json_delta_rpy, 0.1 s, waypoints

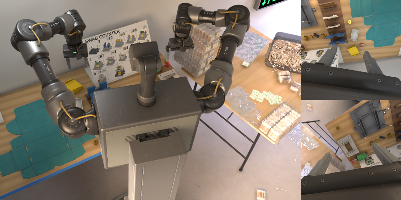R 512 -304 352, 0 0 -100, 0 100 0, 110. L 558 203 356, 0 0 -100, 13 99 0, 70. Base. Camera -683 236 1557, 61 -21 -77, -26 -96 5

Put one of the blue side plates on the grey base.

{"right": {"position": {"x": 0.5, "y": -0.4, "z": -0.4}}, "left": {"position": {"x": 17.6, "y": -46.1, "z": -102.0}, "rotation": {"roll": 0.0, "pitch": 0.3, "yaw": -32.5}, "grip": 0.26}}
